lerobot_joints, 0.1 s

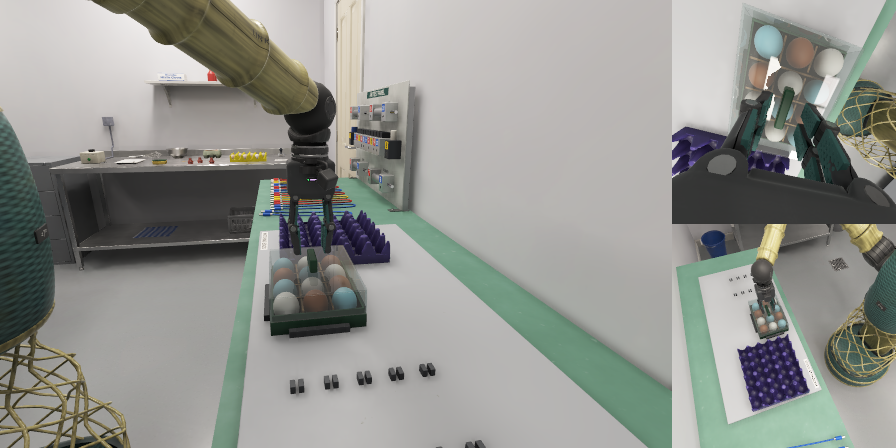R joints 142 43 35 108 -58 -69 -38, 700 -288 134, -1 0 -100, -98 20 1, 41. Torso joints 546. Base. Camera 521 -870 355, 35 89 -30, 93 -36 0
{"j1.pos": 141.7, "j2.pos": 43.1, "j3.pos": 35.0, "j4.pos": 108.0, "j5.pos": -58.4, "j6.pos": -68.7, "j7.pos": -37.6, "grip.pos": 36, "t1.pos": 546.3, "forward.pos": 0.0, "left.pos": 0.0, "turn_left.pos": 0.0}

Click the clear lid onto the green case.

{"j1.pos": 144.6, "j2.pos": 43.4, "j3.pos": 36.5, "j4.pos": 107.6, "j5.pos": -56.3, "j6.pos": -72.5, "j7.pos": -37.9, "grip.pos": 36, "t1.pos": 546.1, "forward.pos": 0.0, "left.pos": 0.0, "turn_left.pos": 0.0}
